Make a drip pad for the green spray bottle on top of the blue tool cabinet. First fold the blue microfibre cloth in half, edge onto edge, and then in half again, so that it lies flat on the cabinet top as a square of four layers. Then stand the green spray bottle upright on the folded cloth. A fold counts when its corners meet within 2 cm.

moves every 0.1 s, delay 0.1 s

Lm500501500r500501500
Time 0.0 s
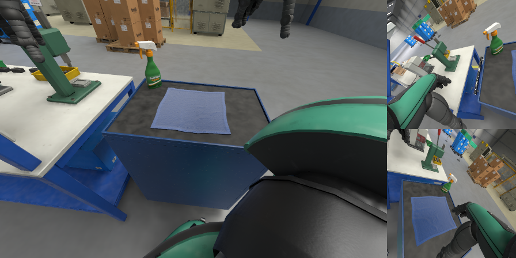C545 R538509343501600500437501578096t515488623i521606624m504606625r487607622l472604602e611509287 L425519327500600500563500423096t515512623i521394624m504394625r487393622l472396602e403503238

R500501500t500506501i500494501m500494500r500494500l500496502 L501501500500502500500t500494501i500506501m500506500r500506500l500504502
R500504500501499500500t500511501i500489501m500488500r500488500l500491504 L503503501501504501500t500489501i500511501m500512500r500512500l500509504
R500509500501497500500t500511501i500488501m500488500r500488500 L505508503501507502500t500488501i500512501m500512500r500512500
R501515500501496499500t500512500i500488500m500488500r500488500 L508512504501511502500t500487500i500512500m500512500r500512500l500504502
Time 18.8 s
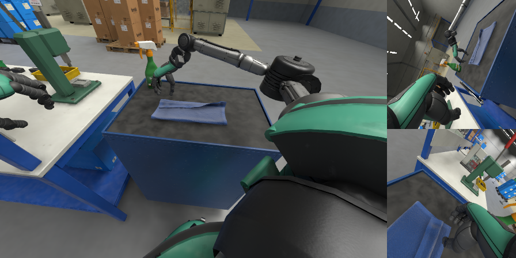C545 R473577385501600501400501508041t515519625i521575625m504575625r488574622l473576610e565535338 L418546309478585547450531419041t515481624i521426625m504425625r487425622l472423609e389508187

R527495489506506499500
R536494485508509498500 L501499499
R544494482510511498500
R548495479511511497500
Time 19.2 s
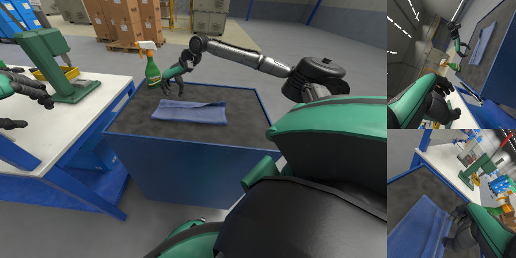C545 R486575381504599511402502519041t515519625i521575625m504575625r488574622l473576610e578533332 L418546309478585547450531419041t515481624i521426625m504425625r487425622l472423609e389508187

R549497479510510497500
R549499479508509497500
R549501480508508498500
R549503481508508498500e535497454
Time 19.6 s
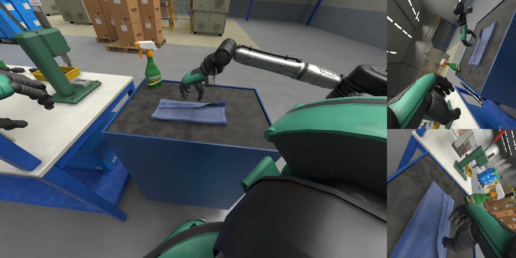C545 R507574372510596525406501534041t515519625i521575625m504575625r488574622l473576610e598531317 L418546309478585547450531419041t515481624i521426625m504425625r487425622l472423609e389508187

R545507483507508497500e530500455
R539510487505507498500e523498459
R530516494503504499500e514496470
R522521501e506498483
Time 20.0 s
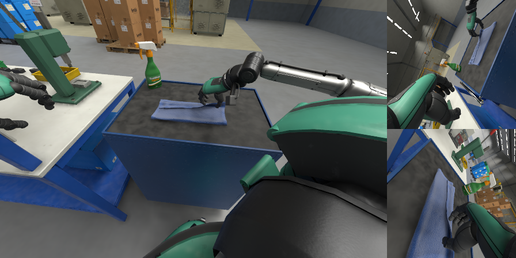C545 R525577366515593533410499544041t515519625i521575625m504575625r488574622l473576610e611530298 L418546309478585547450531419041t515481624i521426625m504425625r487425622l472423609e389508188

R513522507500500499500
R507520510
R498512513
R490505514
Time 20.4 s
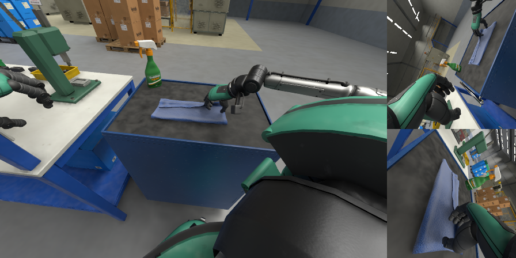C545 R531585369516593533410500544041t515519625i521575625m504575625r488574622l473576610e613529293 L418545308478585547450531419041t515481624i521426625m504425625r487425622l472423609e389508187

R485501514
R483499513
R481497511
R481496510
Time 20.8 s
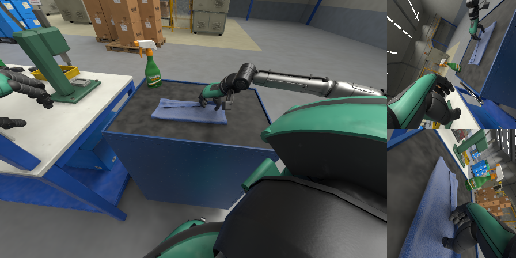C545 R524586375516593533410500544041t515519625i521575625m504575625r488574622l473576610e609530302 L418546308477585547450531419041t515481624i521426625m504425625r487425622l472423609e389508187

R480496510
R479497510
R479497509
R478497509
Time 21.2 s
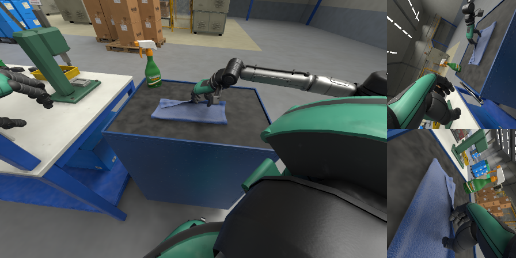C545 R515585379516593533410500544041t515519625i521575625m504575625r488574622l473576610e603531311 L418546308477585547450531419041t515481624i521426625m504425625r487425622l472423609e389508187

R477497509
R477498509
R477498509
R478498509
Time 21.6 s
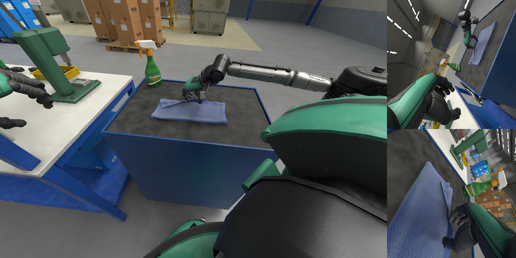C545 R506584383516593533410500544041t515519625i521575625m504575625r488574622l473576610e596532319 L418546308477585547450531419041t515481624i521426625m504425625r487425622l472423609e389508187

R478499509e482499516
R477499508
R477497508
R478497507499499500500
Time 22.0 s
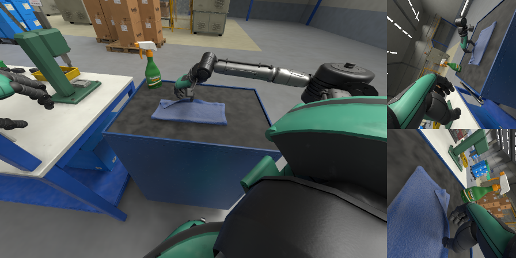C545 R497584387516593533410499544041t515519625i521575625m504575625r488574622l473576610e588533326 L418546309477585547450531419041t515481624i521426625m504425625r487425622l472423609e389508187

R478491507497496501500
R478487505494494502500
R479487502493492502500
R481489500492492502500
